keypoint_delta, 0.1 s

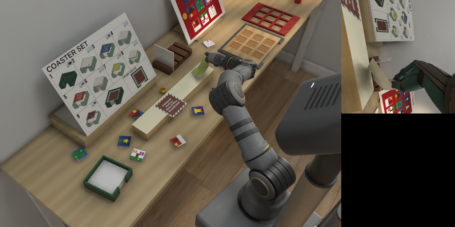R 163 954 1109, -14 69 71, -85 -45 27, 0, tips 12 36 104, 18 42 105, 1 44 105. Base. Camera 1094, 0 76 65, 100 0 0

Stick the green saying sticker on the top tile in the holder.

R510477516481522471483520474t505528485i498482490m503491495 B500500500
